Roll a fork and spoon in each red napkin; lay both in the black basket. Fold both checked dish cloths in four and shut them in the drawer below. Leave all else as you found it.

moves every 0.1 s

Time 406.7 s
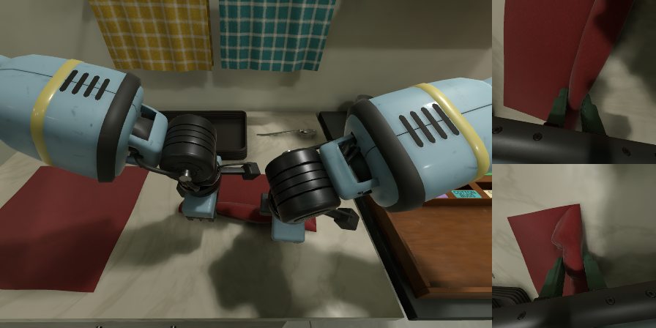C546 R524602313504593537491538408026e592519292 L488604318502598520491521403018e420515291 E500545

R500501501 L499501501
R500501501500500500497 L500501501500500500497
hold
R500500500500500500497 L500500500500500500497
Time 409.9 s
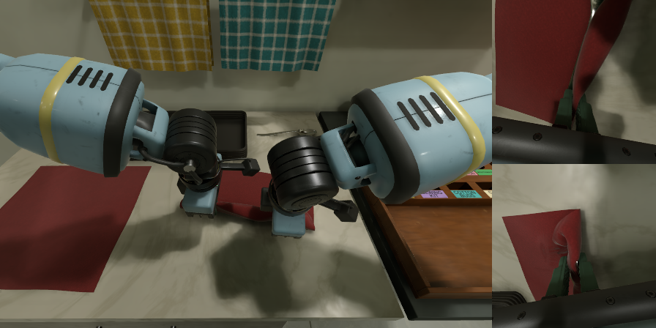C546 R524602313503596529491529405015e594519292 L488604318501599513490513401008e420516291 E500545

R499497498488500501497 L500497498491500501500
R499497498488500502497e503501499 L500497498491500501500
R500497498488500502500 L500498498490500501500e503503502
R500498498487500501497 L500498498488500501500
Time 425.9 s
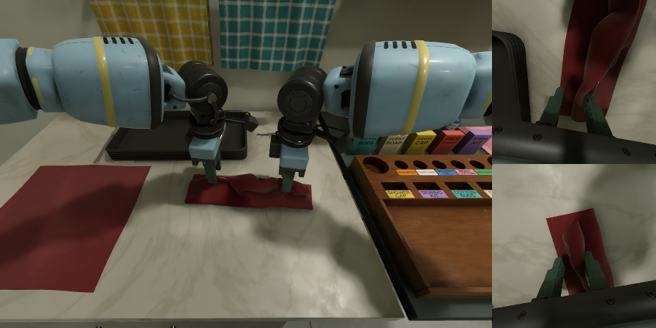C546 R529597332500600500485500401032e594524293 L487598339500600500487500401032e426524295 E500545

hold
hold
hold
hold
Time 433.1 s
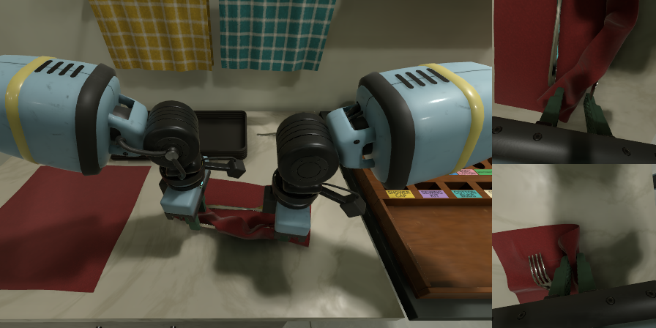C546 R524601302500600499486499401010e596520291 L481602311500600500487500401032e412518289 E500545

R501501500501501500496 L493500500
L493500500
R502501501500500499500 L493500500
R502500501 L493499500
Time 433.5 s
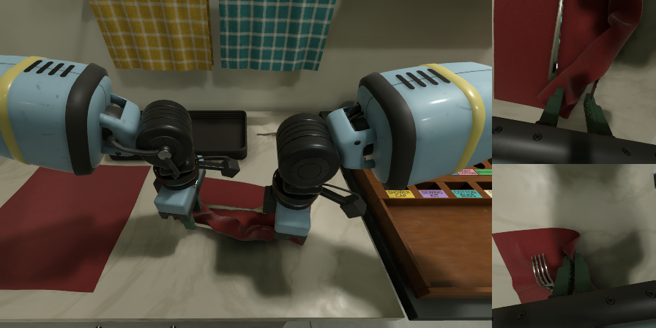C546 R524601303500600500485500401004e596520291 L478601311500600500487500401032e410519288 E500545

R501500500500500500503 L493500500
R500500500500500500500
hold
hold
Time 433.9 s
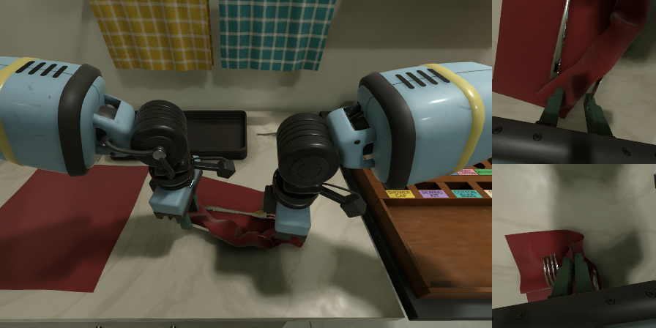C546 R524601303500600500485500401005e596520291 L477602311500600500485500401033e409519288 E500545

R500500500 L500500500500500500500
hold
hold
hold
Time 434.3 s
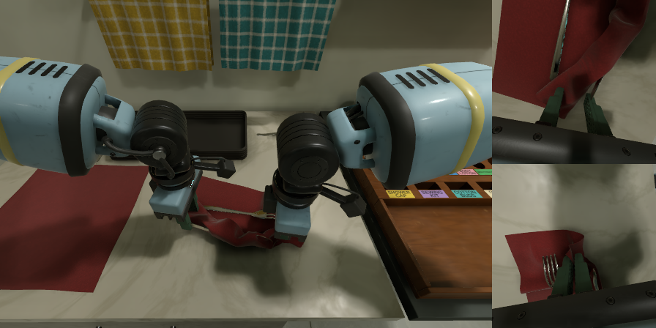C546 R524601303500600500485500401005e596520291 L477602311500600500486500401033e409519288 E500545

hold
hold
hold
hold
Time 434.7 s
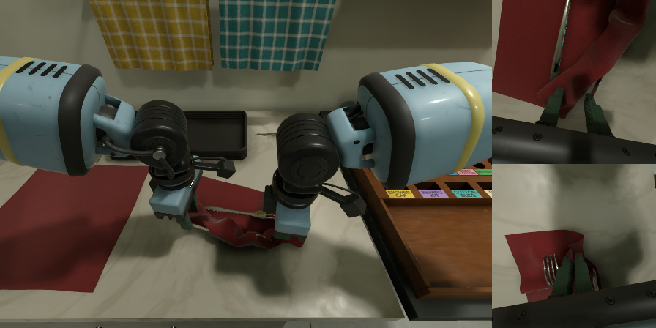C546 R524601303500600500485500401005e596520291 L477602311500600500486500401033e409519288 E500545

hold
hold
hold
hold
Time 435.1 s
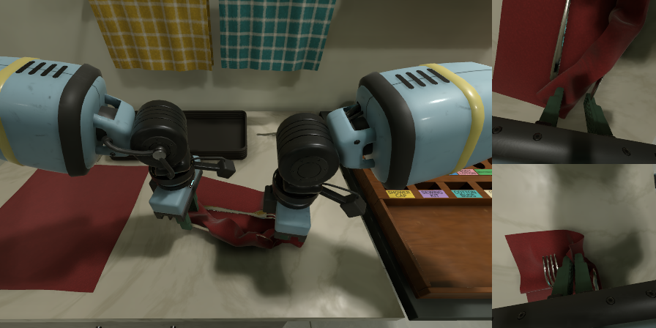C546 R524601303500600500485500401005e596520291 L477602311500600500486500401033e409519288 E500545

hold
hold
hold
hold
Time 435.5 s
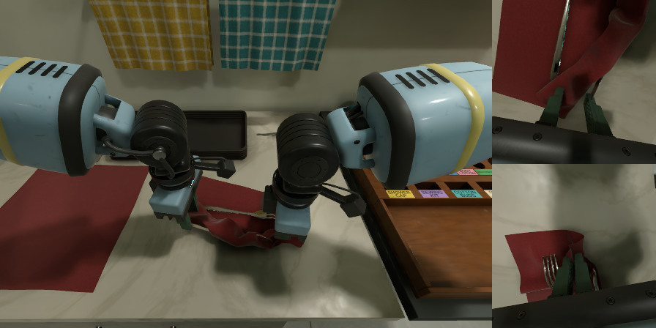C546 R524601303500600500485500401005e596520291 L477602311500600500486500401033e409519288 E500545

hold
hold
hold
hold
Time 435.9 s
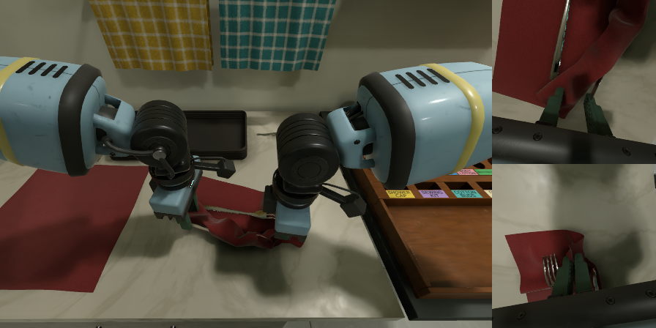C546 R524601303500600500485500401005e596520291 L477602311500600500486500401033e409519288 E500545

hold
hold
hold
hold
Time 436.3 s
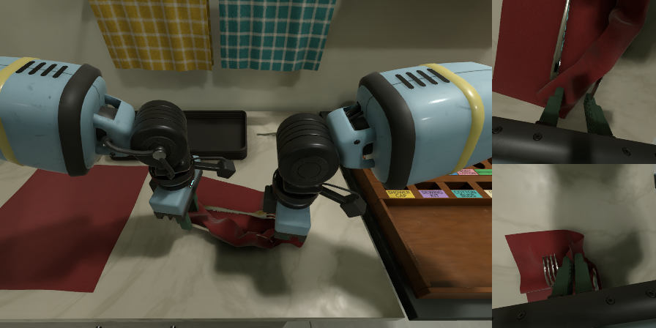C546 R524601303500600500485500401005e596520291 L477602311500600500486500401033e409519288 E500545

hold
hold
hold
hold
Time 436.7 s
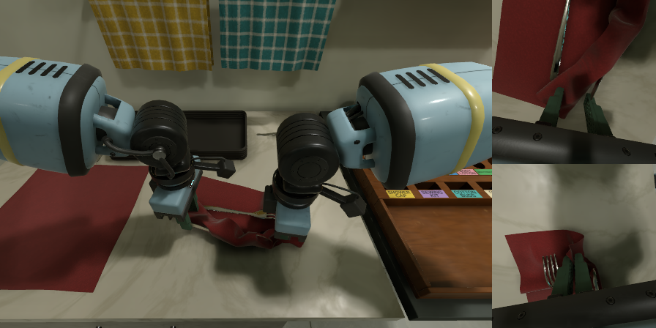C546 R524601303500600500485500401005e596520291 L477602311500600500486500401033e409519288 E500545

hold
hold
hold
hold
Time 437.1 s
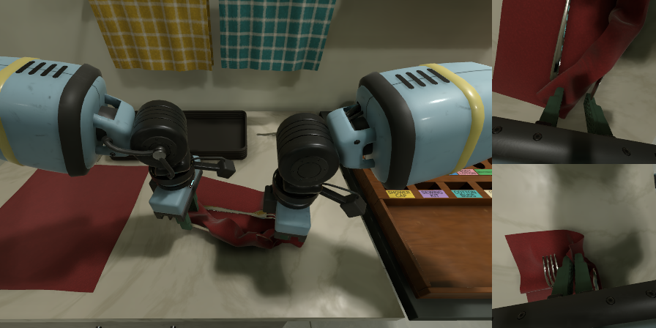C546 R524601303500600500485500401005e596520291 L477602311500600500486500401033e409519288 E500545

hold
hold
hold
hold
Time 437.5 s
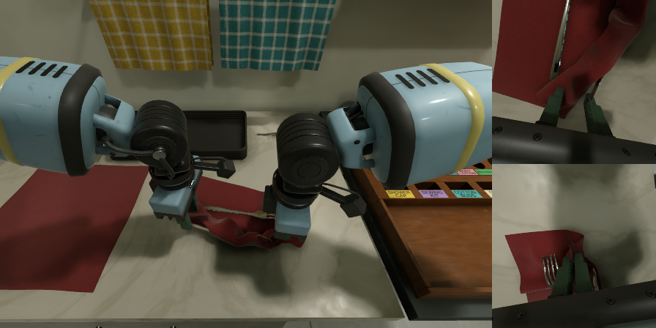C546 R524601303500600500485500401005e596520291 L477602311500600500486500401033e409519288 E500545

hold
hold
hold
hold
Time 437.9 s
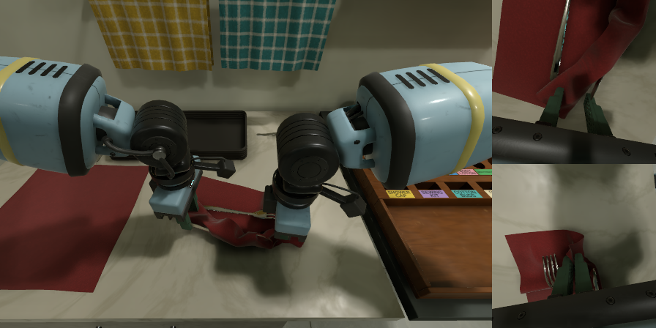C546 R524601303500600500485500401005e596520291 L477602311500600500486500401033e409519288 E500545

hold
hold
hold
hold
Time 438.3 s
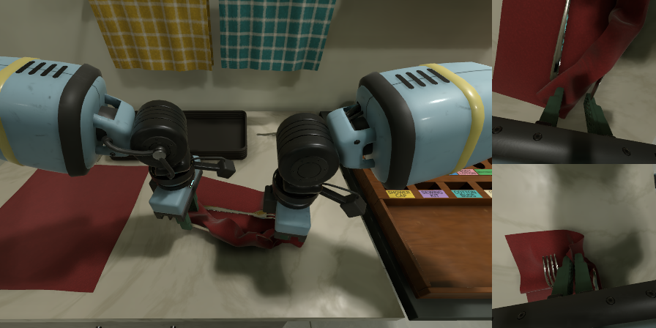C546 R524601303500600500485500401005e596520291 L477602311500600500486500401033e409519288 E500545

hold
hold
hold
hold
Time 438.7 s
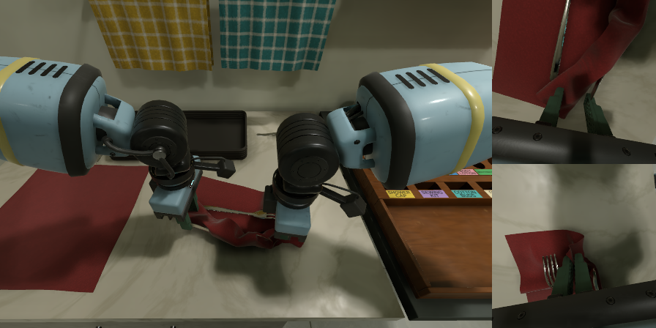C546 R524601303500600500485500401005e596520291 L477602311500600500486500401033e409519288 E500545

hold
hold
R500500501500500500531
hold
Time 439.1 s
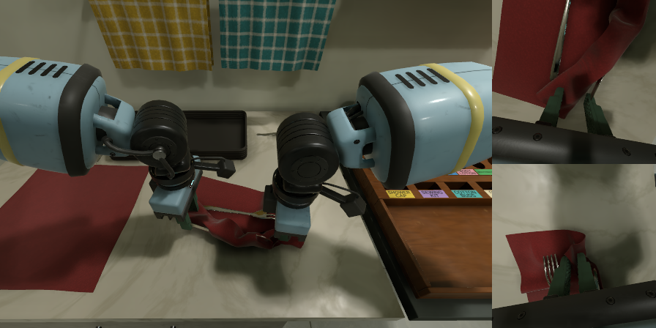C546 R524601303500600500485500401019e596520291 L477602311500600500485500401033e409519288 E500545

hold
hold
hold
hold
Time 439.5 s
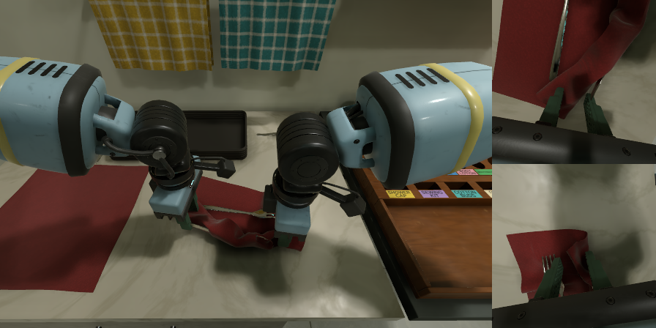C546 R524601303500600500485500401036e596520291 L477602311500600500485500401033e409519288 E500545

hold
hold
R500493500500501500500
R499487499500502500500
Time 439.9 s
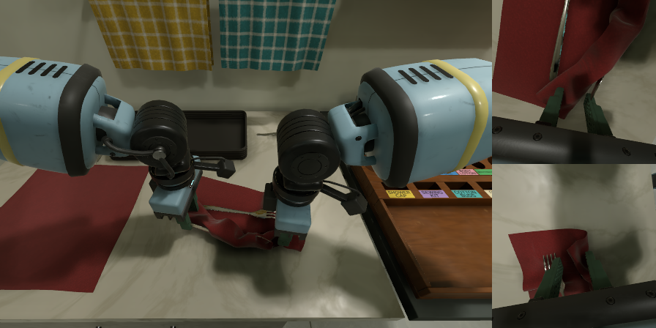C546 R524599303500600500484500401036e596519291 L477602311500600500485500401033e409519288 E500545

R499484499500502500500
R497485498500503500500
R490490498500505500500
R482497496500506500500
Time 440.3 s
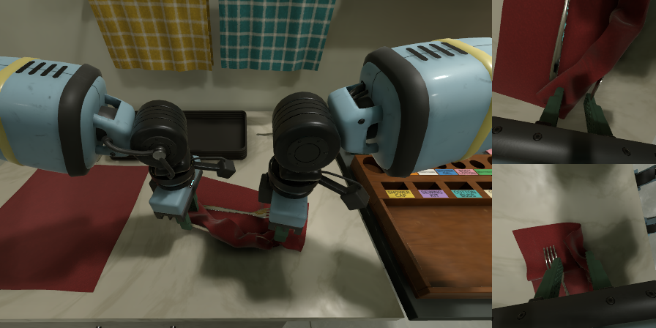C546 R521594302500600500478500402036e595516290 L477602311500600500485500401033e409519288 E500545

R477500495500506500500e478495505
R478501495500506500500
R487506498500504500500
R496511499
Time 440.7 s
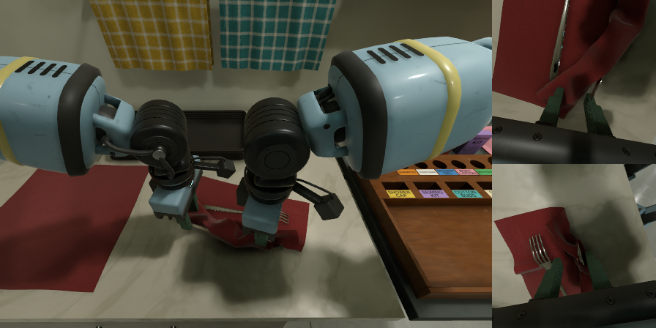C546 R514595300500600500471500404036e587516292 L477601311500600500485500401033e409519288 E500545

R500514500
R500514500
R500514500
R500513500
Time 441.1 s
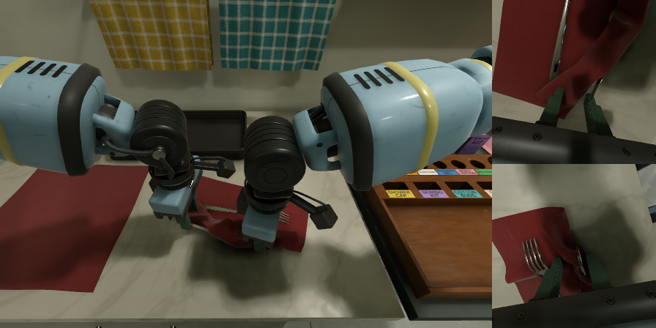C546 R514601300500600500472500404036e586519294 L477601311500600500485500401033e409519288 E500545

R500508500
hold
R500500500
hold
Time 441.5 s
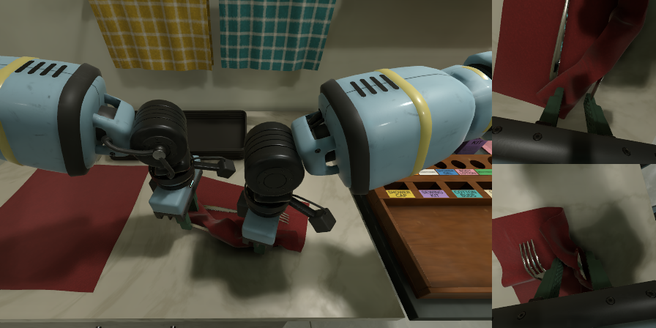C546 R514603300500600500472500404036e586520294 L477601311500600500485500401033e409519288 E500545

hold
R500500500500500500492
hold
hold
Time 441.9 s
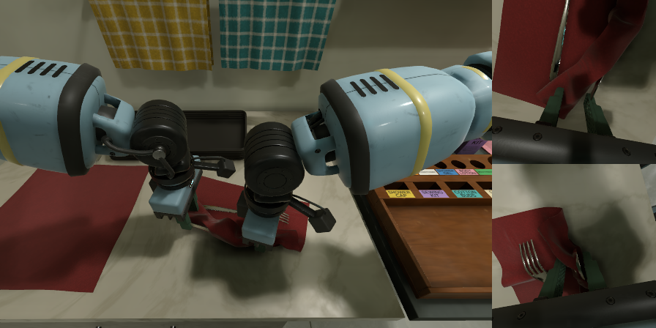C546 R514603300500600500472500404028e586520294 L477601311500600500486500401033e409519288 E500545

hold
R500500500500500500492
hold
R500500501500500500492
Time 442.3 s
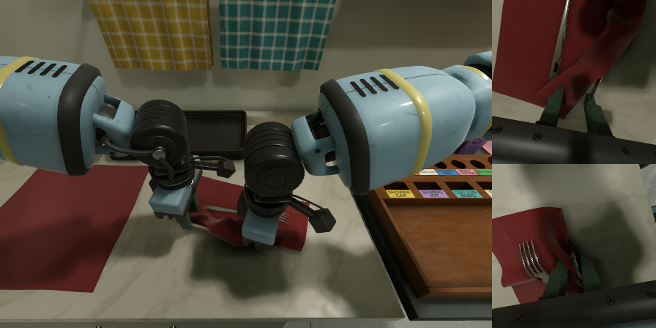C546 R514603300500600500472500404016e586520294 L477601311500600500486500401033e409519288 E500545

hold
hold
R500500500500500500493
hold
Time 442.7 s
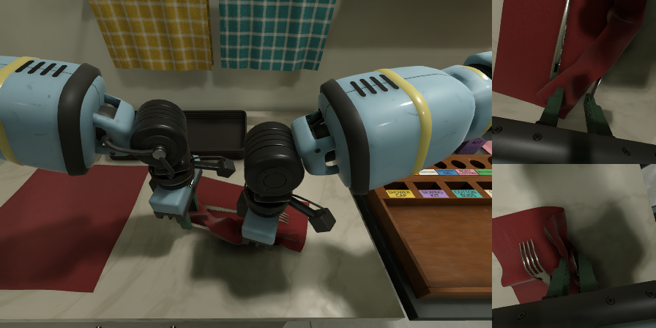C546 R513603300500600500472500404014e586520294 L477601311500600500486500401033e409519288 E500545

hold
hold
hold
hold
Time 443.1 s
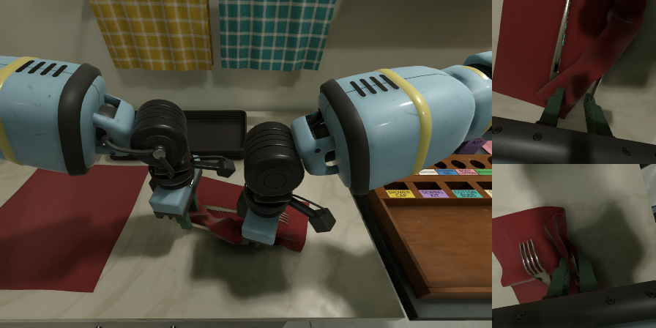C546 R514603300500600500472500404014e586520294 L477601311500600500486500401032e409519288 E500545

hold
hold
hold
L498500500
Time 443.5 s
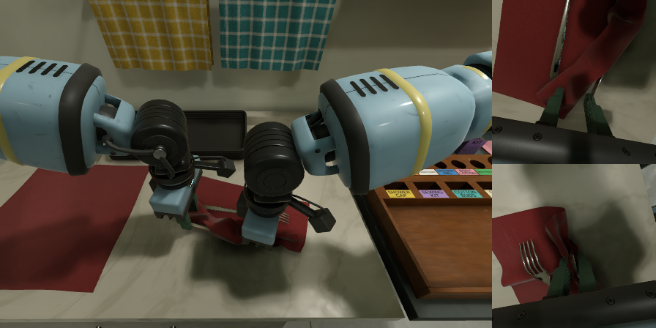C546 R513603300500600500472500404014e586520294 L477601311500600500486500401033e409519288 E500545

L496500501
L494500501
R502501500 L493499502
L492499502
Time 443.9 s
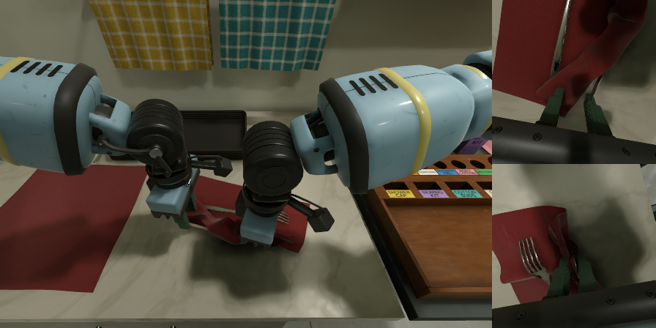C546 R513602300499600500472500404014e586520294 L476601312501600500486500401033e408519287 E500545

L491499502
L491500502
L490500502
L489500502
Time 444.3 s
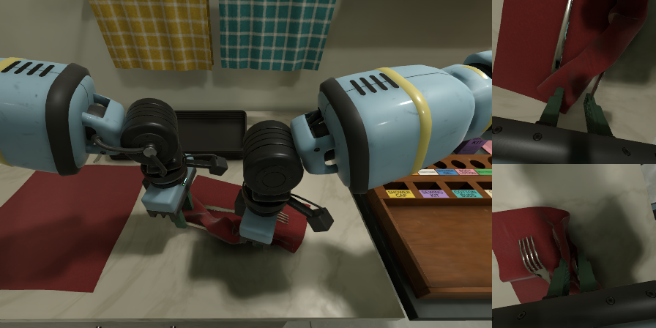C546 R512602300498600500472499404013e586520294 L474601312501600500487500401033e406519286 E500545

L489499503
L490499502
R506502500500501498492 L489500502
L488500502
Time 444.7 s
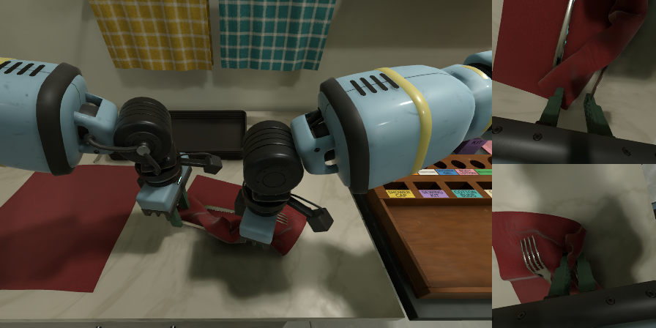C546 R512602301497600501472500404011e586520294 L472601313502600500487500401033e404520285 E500545

R506502499499500497495 L488500502
R500500500500500500500 L500500500500500500500
L502500500500501501500
hold
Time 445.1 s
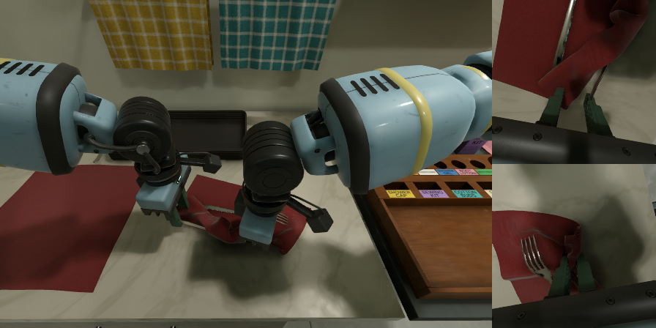C546 R512602301497600501472500404011e586520294 L472601313501600499487500401033e403520285 E500545

hold
hold
hold
hold
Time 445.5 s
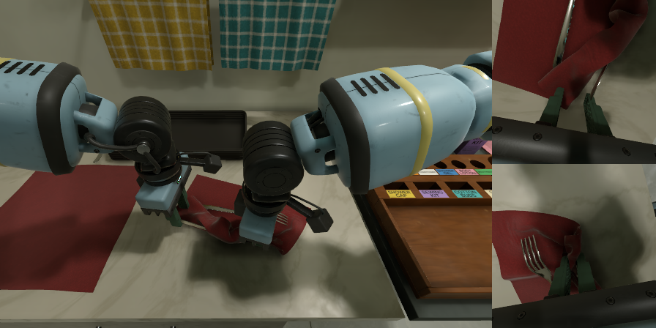C546 R512602301497600501472500404011e586520294 L472601313501600499487500401033e404520285 E500545

L499501499501499501500
L499501499501496501500
L498501500500494501500
L499500500500494501500
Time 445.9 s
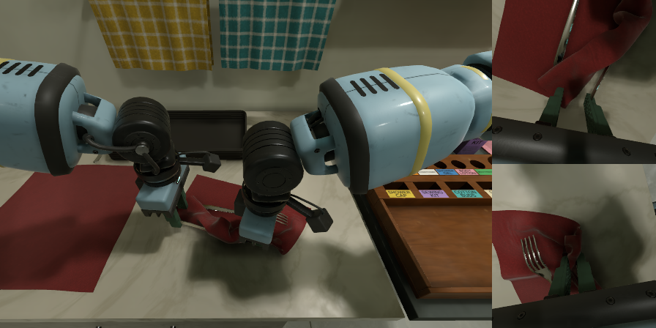C546 R512602301497600501472500404011e586520294 L471601312501600499493499400033e403520285 E500545

L499500500501494501500
L499500501501493501500
L498500501501492501500
L498500501501492501500
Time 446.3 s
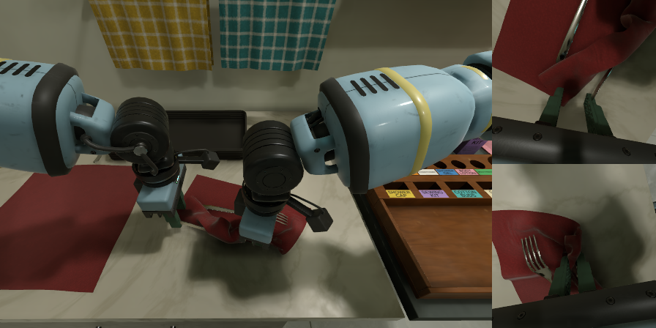C546 R512602301497600501472500404011e586520294 L471601312501600500502500400033e403520285 E500545

L498500501501492501500
L499500502501491501500
L499500502501491501500
L498500502501491501500
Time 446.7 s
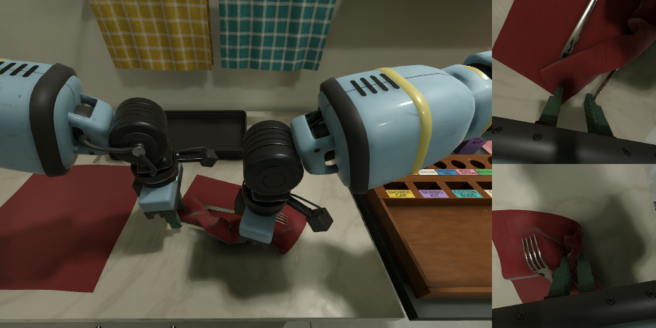C546 R512602301497600501472500404011e586520294 L470601312501600500511500401033e403519285 E500545

L498500502501490501500
L498500502501490501500e501495499
L499500502501490501500
L499500502501490501500
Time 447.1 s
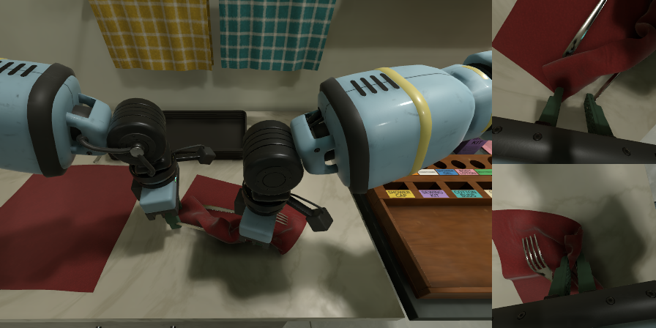C546 R512602301497600501472501404011e586520294 L470601312501600499521499402034e402519284 E500545

L499500503501491501500
hold
hold
hold
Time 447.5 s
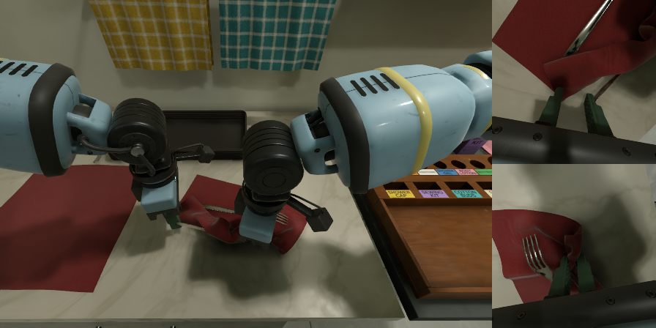C546 R512602301497600502472501404011e586520294 L469601312501600499524499403034e403519284 E500545

hold
L499500503502494500500
L498500503502491500500
L497499503502489500500
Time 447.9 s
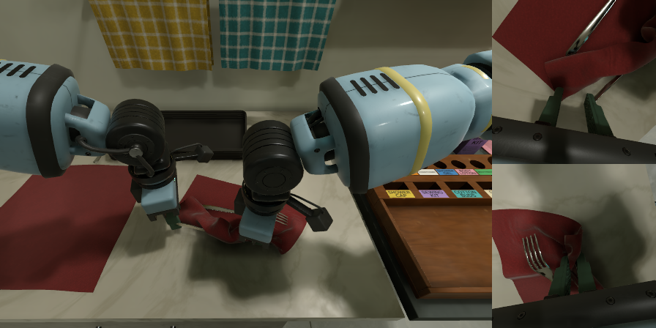C546 R512602301497600502472501404011e586520294 L469601312501600499528499404034e402519284 E500545

L497499503502488501500
L497499503501487501500
L497499503501488500500
L497500501501490500500
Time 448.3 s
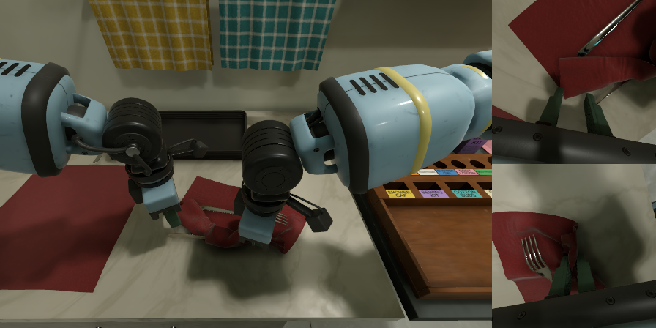C546 R512602301497600501471500404010e586520294 L468601312501600500542500409033e401518283 E500545

L497500500501491500500
L498500500500492500500
L498500500500493500500
L497500500500493500500e496504499
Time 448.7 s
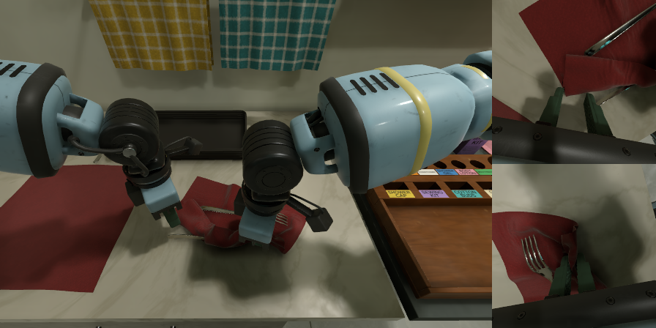C546 R512602301497600501471500404010e586520294 L467601312501600501552500415033e401518283 E500545

L497500499500492500500e494508499
L498500499500492500500
L498500500500493500500
L498500500500493500500
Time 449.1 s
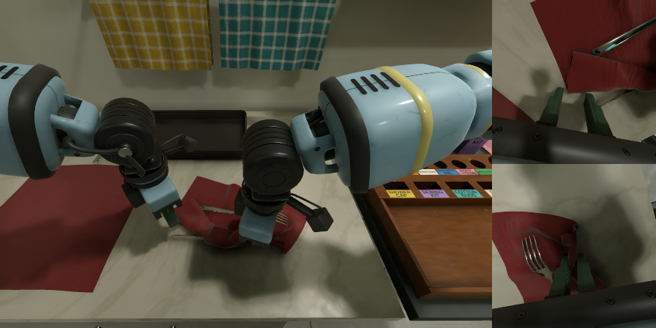C546 R512602301497600501471500404010e586520294 L466601312501600501562500422033e399520282 E500545

L498500500500493500500
L498500500500495500500
hold
hold
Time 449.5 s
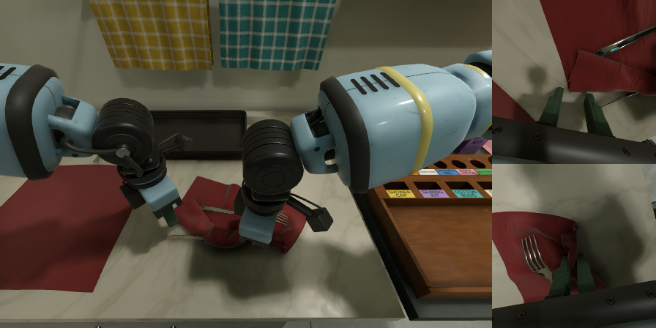C546 R512602301497600501471500404010e586520294 L465601312501600501567500425033e398520282 E500545

hold
hold
hold
hold
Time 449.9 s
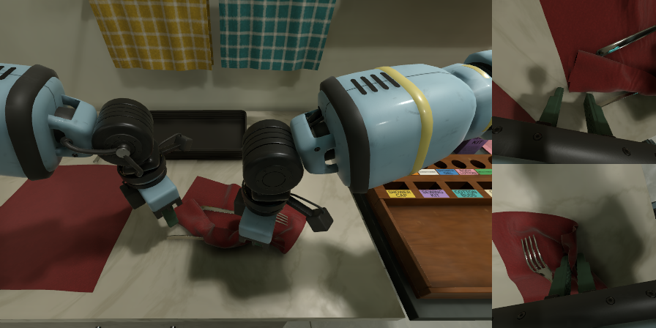C546 R512602301497600501471500404010e586520294 L465601312501600501566500425033e398520282 E500545

hold
hold
hold
hold
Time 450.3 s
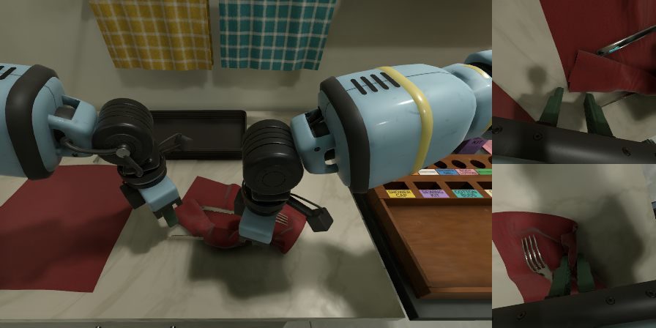C546 R512602301497600501471500404010e586520294 L465601312501600501566500425033e398520282 E500545

hold
hold
hold
hold
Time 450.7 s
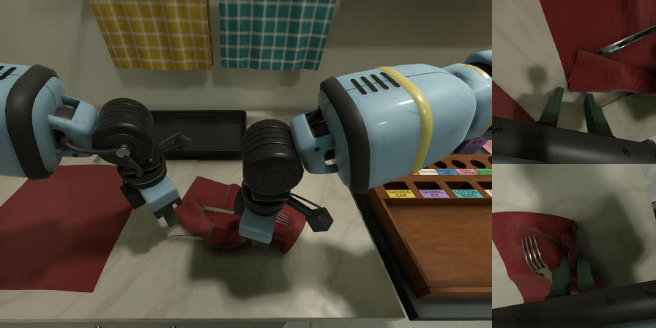C546 R512602301497600501471500404010e586520294 L465601312501600501566500425033e398520282 E500545

hold
R500501500507499498500
R500501500514499496500
R500501499517499495500
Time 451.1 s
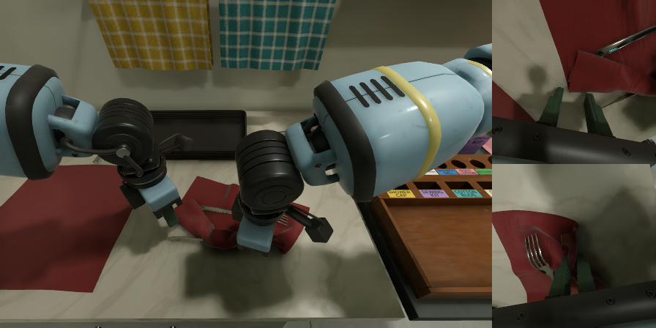C546 R512602301501599514473514405010e583517294 L465601312500600501566500425033e398520282 E500545

R500501499517499494500e475480496
R500501499517499494500
R500501499517499494500
R500500499517499494500
